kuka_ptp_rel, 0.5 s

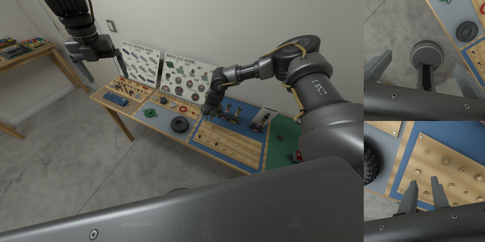R joints 94 29 -125 95 -57 1 -24, 528 -264 115, 0 0 -100, -2 -100 0, 24. L joints 130 16 -117 87 -78 39 157, 550 169 460, 0 0 -100, 0 -100 0, 110. Torso joints 903. Base. Camera 121 -14 722, 57 -11 -81, -20 -98 0

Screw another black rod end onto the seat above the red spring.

R: PTP_REL {A1 -5.45, A2 -3.92, A3 1.80, A4 6.66, A5 -0.25, A6 -8.30, A7 -36.35}
L: PTP_REL {A1 0.06, A2 -0.06, A3 0.01, A4 -0.17, A5 -0.13, A6 0.11, A7 -0.16}
SET_torso({t1 -1.0})
